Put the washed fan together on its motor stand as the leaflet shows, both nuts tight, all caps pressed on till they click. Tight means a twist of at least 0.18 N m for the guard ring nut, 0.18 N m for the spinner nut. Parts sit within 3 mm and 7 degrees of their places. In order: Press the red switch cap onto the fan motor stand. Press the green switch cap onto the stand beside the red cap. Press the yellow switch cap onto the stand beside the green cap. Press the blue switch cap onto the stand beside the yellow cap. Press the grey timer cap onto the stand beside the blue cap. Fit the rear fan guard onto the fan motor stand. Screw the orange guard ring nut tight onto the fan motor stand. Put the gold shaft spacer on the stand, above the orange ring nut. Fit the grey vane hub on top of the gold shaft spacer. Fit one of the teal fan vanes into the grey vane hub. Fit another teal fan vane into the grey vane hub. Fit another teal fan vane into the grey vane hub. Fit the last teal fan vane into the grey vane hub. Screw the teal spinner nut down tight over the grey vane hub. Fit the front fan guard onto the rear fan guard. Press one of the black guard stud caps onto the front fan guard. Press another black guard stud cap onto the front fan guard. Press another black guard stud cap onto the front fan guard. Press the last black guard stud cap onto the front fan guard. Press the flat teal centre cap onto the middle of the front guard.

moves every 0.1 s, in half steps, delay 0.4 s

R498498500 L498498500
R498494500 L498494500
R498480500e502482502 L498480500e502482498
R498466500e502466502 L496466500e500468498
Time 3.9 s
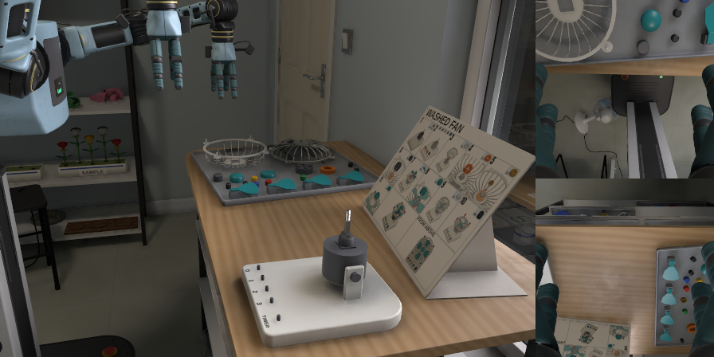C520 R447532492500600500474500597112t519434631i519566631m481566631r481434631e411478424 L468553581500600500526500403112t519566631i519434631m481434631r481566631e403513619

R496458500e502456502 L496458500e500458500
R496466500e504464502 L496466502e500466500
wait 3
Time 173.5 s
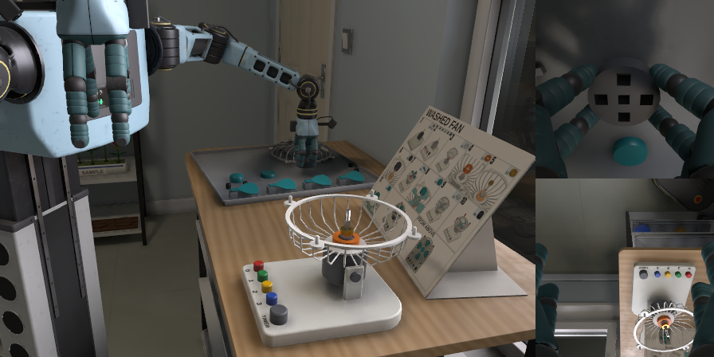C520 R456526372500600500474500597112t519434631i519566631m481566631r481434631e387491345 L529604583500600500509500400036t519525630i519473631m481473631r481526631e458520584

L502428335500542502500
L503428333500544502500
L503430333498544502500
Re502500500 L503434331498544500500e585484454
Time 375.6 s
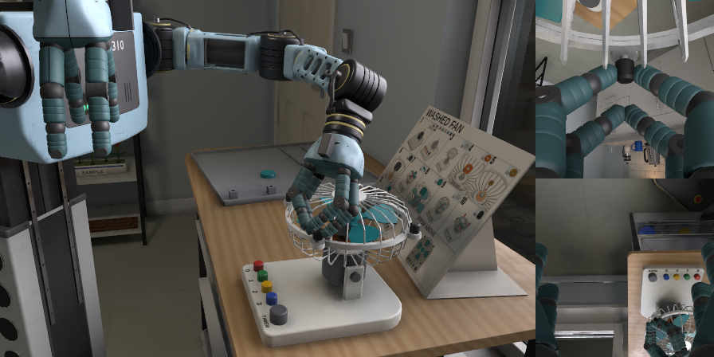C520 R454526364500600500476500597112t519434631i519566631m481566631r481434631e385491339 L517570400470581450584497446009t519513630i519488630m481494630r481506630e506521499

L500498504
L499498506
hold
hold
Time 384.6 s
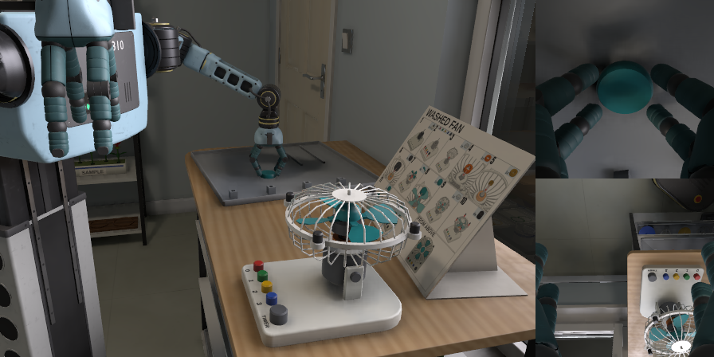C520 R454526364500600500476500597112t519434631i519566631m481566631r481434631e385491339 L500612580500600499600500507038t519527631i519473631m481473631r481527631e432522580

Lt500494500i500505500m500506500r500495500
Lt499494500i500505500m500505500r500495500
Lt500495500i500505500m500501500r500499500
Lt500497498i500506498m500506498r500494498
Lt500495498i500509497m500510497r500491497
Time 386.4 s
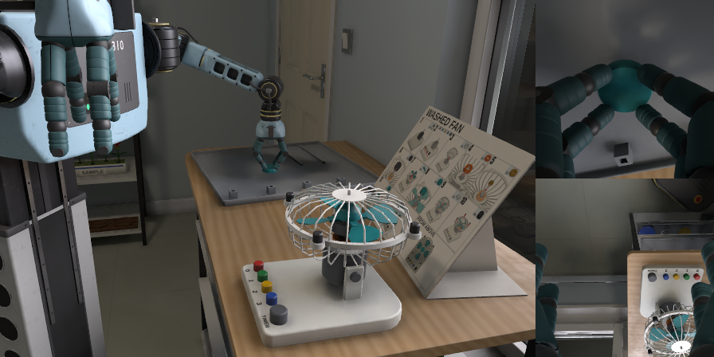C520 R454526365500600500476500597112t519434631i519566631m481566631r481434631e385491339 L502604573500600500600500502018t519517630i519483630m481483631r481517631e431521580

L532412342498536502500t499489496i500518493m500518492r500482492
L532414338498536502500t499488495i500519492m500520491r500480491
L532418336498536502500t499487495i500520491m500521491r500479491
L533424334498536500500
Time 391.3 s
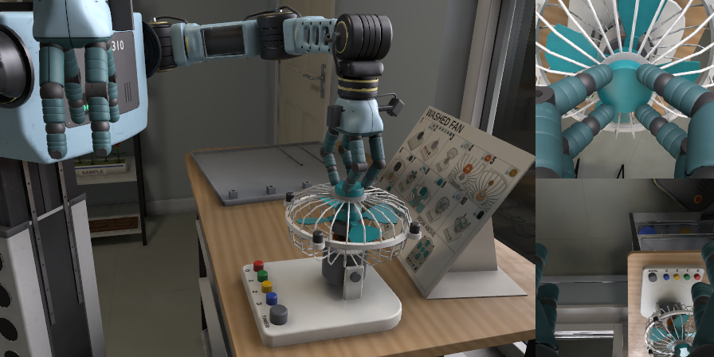C520 R454526364500600500476500597112t519434631i519566631m481566631r481434631e384491339 L533562426499600499546499411017t519516630i519483630m481484630r481517631e505510498

L500510504r500460473
L500514504
L498516504
hold
L500514504
L500504504
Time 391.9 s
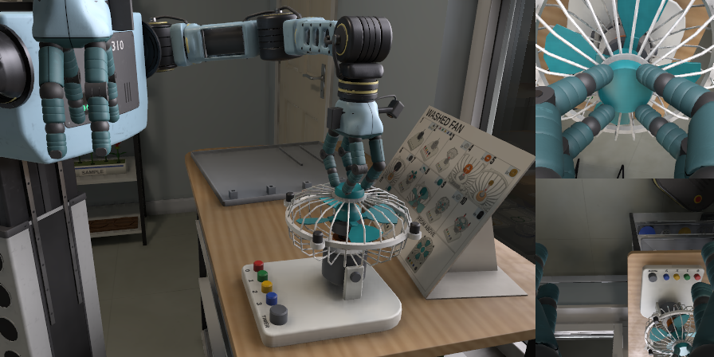C520 R454526364500600500476500597112t519434631i519566631m481566631r481434631e385491339 L533563426499600499546499411016t519516630i519484630m481484630r481517630e505511498

L500494504
L500492504
hold
hold
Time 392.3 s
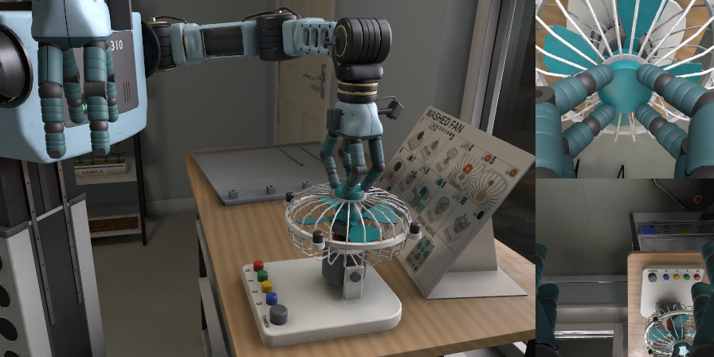C520 R454526364500600500476500597112t519434631i519566631m481566631r481434631e385491339 L533563426500600499546499411016t519516630i519484630m481484630r481517631e505511498

hold
Lt499474486i500538475m500538474r500461474
Lt499485493i500526486m500526486r500473485
Lt499508501i500498499m500498499r500501499
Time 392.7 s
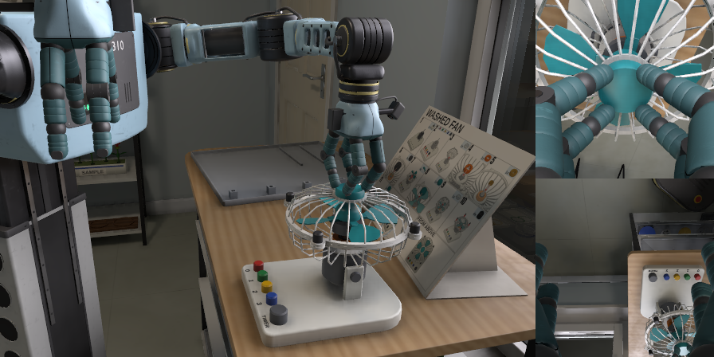C520 R454526364500600500476499597112t519434631i519566631m481566631r481434631e385491339 L534563426499600499546500411016t519516630i519484630m481484630r481517631e505511498

Lt499525501i500476501m500476501r500524500
Lt499529501i500471501m500471501r500528500
Lt500524500i500472500m500472500r500528500
Lt500509500i500487500m500486500r500513500
Lt500501500i500496500m500496500r500504500
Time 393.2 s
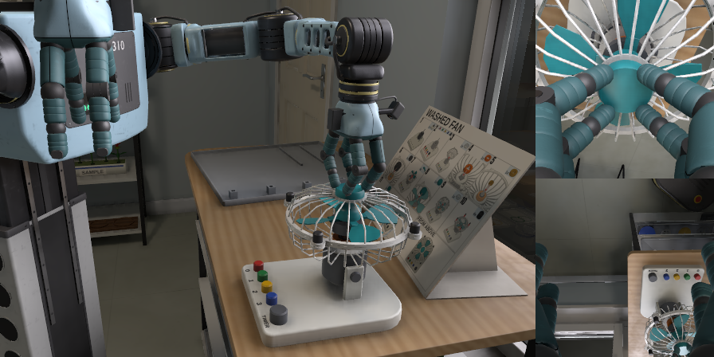C520 R454526364500600500476500597112t519434631i519566631m481566631r481434631e384491339 L534563426499600499546500411018t519518630i519483630m481484630r481518630e505511498

L498496502r500499500
L498474504i500501500m500501500
L496448504
L489418513
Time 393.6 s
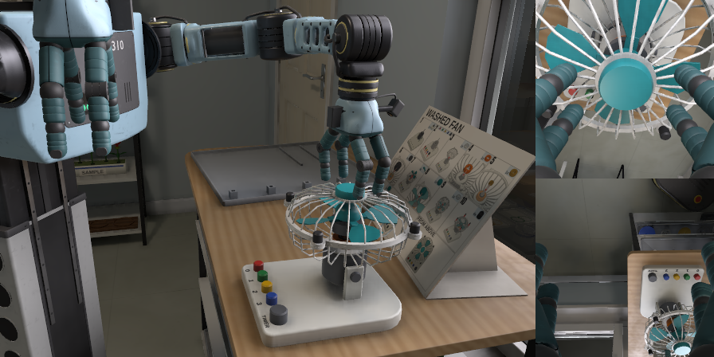C520 R454526364500600500476500597112t519434631i519566631m481566631r481434631e385491339 L534562426499600499546499411073t518545631i519456631m481456631r481544631e505511498

L474398523
L449394547e497446554
L425402569
L409420583
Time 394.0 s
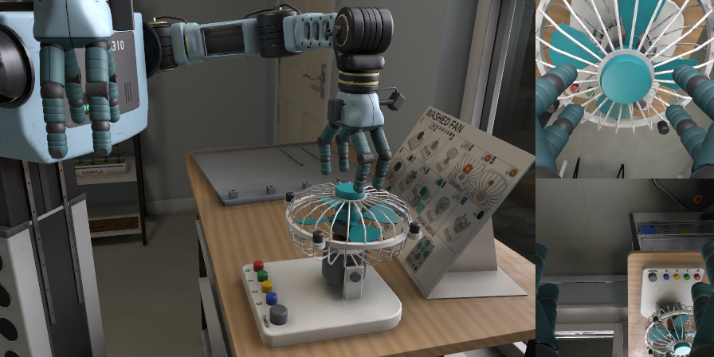C520 R454526364500600500476500597112t519434631i519566631m481566631r481434631e385491339 L533558426500600499546499411071t518544631i519457631m481457631r481544631e505509498

L407436585
L420454574
L438466558
L460480536
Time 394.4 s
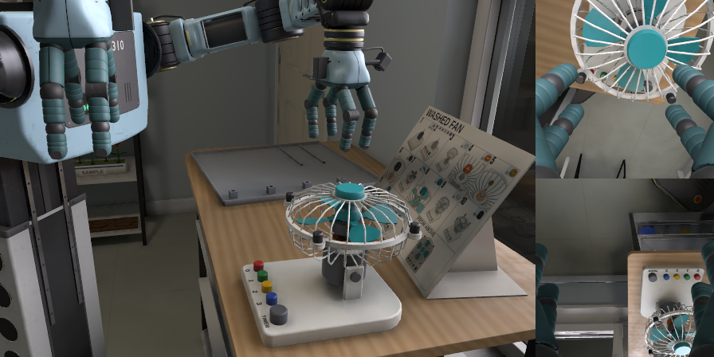C520 R454526364500600501476499597112t519434631i519566631m481566631r481434631e384491339 L526543432500600498546498411070t518543631i519457631m481457631r481543631e505502504

L478488520
hold
L495498506
hold
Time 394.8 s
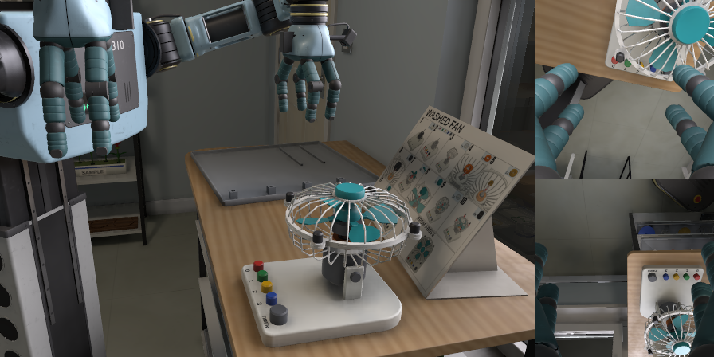C520 R454526364500600501476499597112t519434631i519566631m481566631r481434631e385491339 L515536443501600498546498411070t518543631i519457631m481457631r481543631e504498517

hold
hold
hold
hold
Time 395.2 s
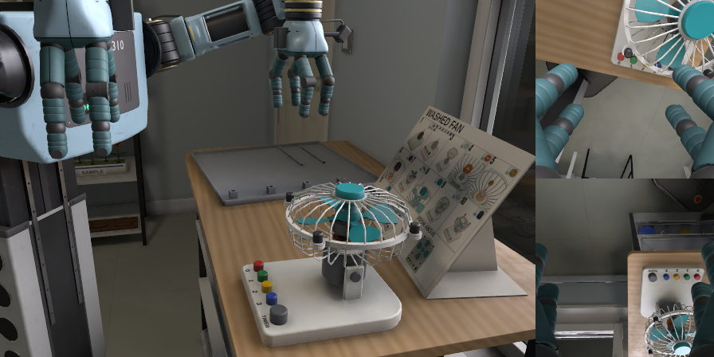C520 R454526364500600500476500597112t519434631i519566631m481566631r481434631e385491339 L513535444500600499546499411070t518543631i519457631m481457631r481543631e504498519

hold
hold
hold
hold
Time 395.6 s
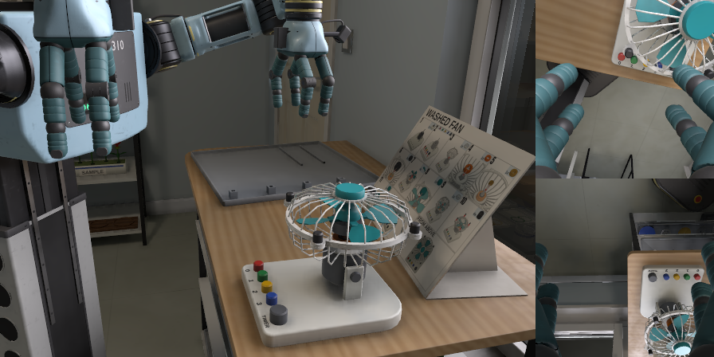C520 R454526364500600500476500597112t519434631i519566631m481566631r481434631e385491339 L513535444499600499546499411070t518543631i519457631m481457631r481543631e504498519

hold
hold
hold
hold
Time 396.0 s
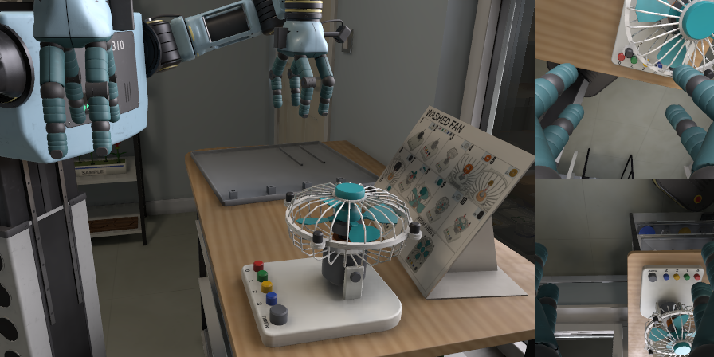C520 R454526364500600500476500597112t519434631i519566631m481566631r481434631e385491339 L513535444499600499546499411070t518543631i519457631m481457631r481543631e504498519

done
